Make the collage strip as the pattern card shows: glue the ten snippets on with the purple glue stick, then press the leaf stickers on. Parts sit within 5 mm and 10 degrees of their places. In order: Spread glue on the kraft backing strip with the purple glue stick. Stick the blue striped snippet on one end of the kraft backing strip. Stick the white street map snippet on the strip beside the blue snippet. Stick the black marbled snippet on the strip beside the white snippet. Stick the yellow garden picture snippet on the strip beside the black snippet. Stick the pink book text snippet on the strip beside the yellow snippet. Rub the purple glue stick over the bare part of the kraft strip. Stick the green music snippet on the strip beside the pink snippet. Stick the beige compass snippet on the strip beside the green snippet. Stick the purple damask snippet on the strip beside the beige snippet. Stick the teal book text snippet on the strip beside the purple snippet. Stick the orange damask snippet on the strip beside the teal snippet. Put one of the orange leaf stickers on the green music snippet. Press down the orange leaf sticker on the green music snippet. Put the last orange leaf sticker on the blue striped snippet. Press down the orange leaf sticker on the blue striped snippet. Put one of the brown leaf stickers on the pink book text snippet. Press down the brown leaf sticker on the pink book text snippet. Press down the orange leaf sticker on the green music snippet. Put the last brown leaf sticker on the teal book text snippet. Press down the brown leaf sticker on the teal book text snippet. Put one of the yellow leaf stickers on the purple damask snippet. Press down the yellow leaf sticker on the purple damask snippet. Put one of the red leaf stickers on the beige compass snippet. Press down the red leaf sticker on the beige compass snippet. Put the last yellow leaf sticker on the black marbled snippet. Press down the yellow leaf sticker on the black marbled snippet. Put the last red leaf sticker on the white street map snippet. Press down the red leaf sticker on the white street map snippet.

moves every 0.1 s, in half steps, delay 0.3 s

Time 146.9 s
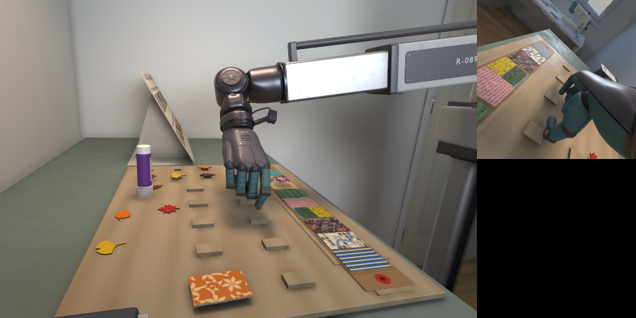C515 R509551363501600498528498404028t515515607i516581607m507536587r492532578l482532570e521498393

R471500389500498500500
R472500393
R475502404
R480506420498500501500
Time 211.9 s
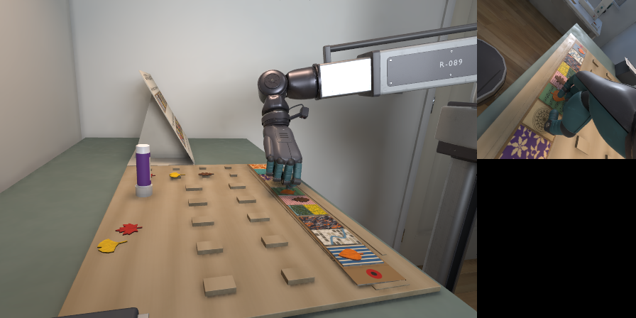C515 R529554399496599515524516404013t517525604i517571606m506537586r492532578l482533571e545496416

R512498433
R514500429
R515504434500500500500
R511510449
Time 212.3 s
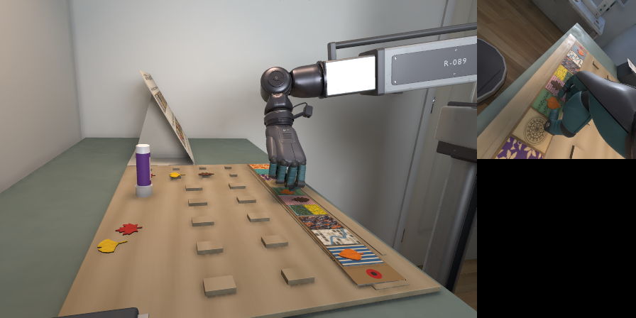C515 R530553391495598519525519405013t517525604i517571606m506537586r492532578l482533571e547494406

R507516467
R502514483
R501510494
R503506500
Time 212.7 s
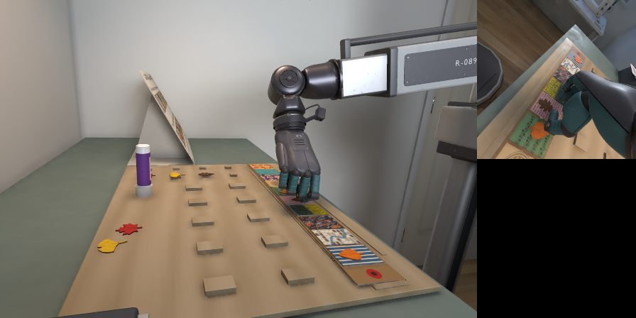C515 R534554379495598519525520405013t517525604i517571606m506537586r492532578l482533571e549496397

R507504502i500501500
R508504504
R508504504
R507502502
